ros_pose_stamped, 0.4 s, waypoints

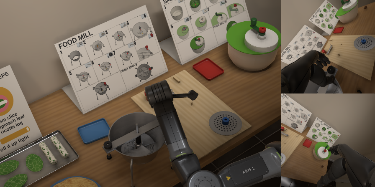R 436 -9 442, 0 0 -100, 100 0 0, 96, tips 15 -12 123, 21 106 124, 4 106 125, -13 107 122, -28 104 102. L 422 484 190, 0 0 -100, -90 44 0, 41, tips 15 -19 124, 21 -75 126, 4 -75 125, -12 -75 121, -28 -76 109. Base. Camera -566 945 1350, 67 -26 -70, -41 -91 -6
right_pose: {position: {x: 0.4359, y: -0.0095, z: 0.4424}, orientation: {x: 0.707, y: 0.707, z: -0.001, w: 0.000}}
right_gripper: {position: 0.0960}
right_thumb: {thumb_x: 0.0150, thumb_y: -0.0120, thumb_z: 0.1231}
right_index: {index_x: 0.0211, index_y: 0.1056, index_z: 0.1242}
right_middle: {middle_x: 0.0040, middle_y: 0.1062, middle_z: 0.1253}
right_ring: {ring_x: -0.0125, ring_y: 0.1067, ring_z: 0.1216}
right_little: {little_x: -0.0282, little_y: 0.1044, little_z: 0.1022}
left_pose: {position: {x: 0.4219, y: 0.4840, z: 0.1898}, orientation: {x: 0.531, y: -0.847, z: 0.001, w: 0.001}}
left_gripper: {position: 0.0406}
left_thumb: {thumb_x: 0.0149, thumb_y: -0.0191, thumb_z: 0.1244}
left_index: {index_x: 0.0208, index_y: -0.0745, index_z: 0.1258}
left_middle: {middle_x: 0.0040, middle_y: -0.0748, middle_z: 0.1252}
left_ring: {ring_x: -0.0123, ring_y: -0.0748, ring_z: 0.1213}
left_little: {little_x: -0.0278, little_y: -0.0765, little_z: 0.1095}
base: {forward: 0.0000, left: 0.0000, turn_left: 0.000}

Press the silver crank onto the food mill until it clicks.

right_pose: {position: {x: 0.4358, y: -0.0098, z: 0.4425}, orientation: {x: 0.707, y: 0.707, z: -0.001, w: 0.000}}
left_pose: {position: {x: 0.4773, y: 0.4723, z: 0.2102}, orientation: {x: 0.585, y: -0.811, z: 0.000, w: -0.001}}
left_gripper: {position: 0.0488}
left_thumb: {thumb_x: 0.0148, thumb_y: -0.0147, thumb_z: 0.1244}
left_index: {index_x: 0.0208, index_y: -0.0788, index_z: 0.1258}
left_middle: {middle_x: 0.0040, middle_y: -0.0792, middle_z: 0.1252}
left_ring: {ring_x: -0.0123, ring_y: -0.0799, ring_z: 0.1213}
left_little: {little_x: -0.0278, little_y: -0.0818, little_z: 0.1095}
